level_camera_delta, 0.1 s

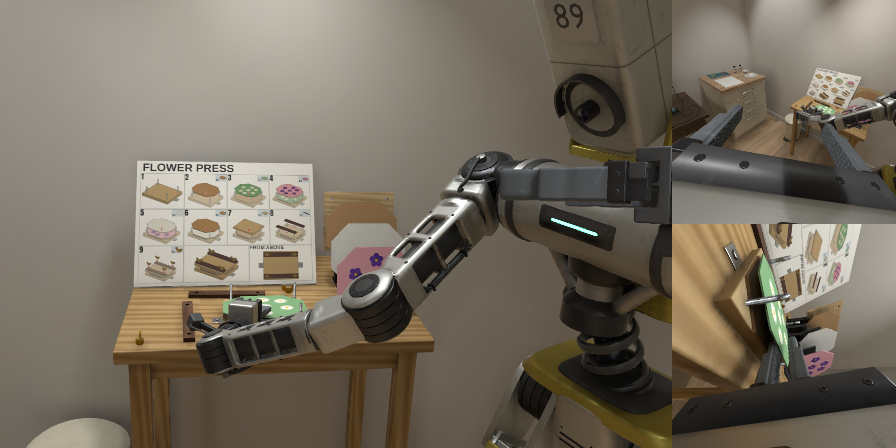R -111 534 1110, 26 13 96, -2 -99 14, 13. L 171 103 457, -74 20 64, 67 20 72, 110. Base. Camera 576, 2 29 96, 100 -5 0

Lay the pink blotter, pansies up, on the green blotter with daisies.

R503500484 L500500500 B500500500
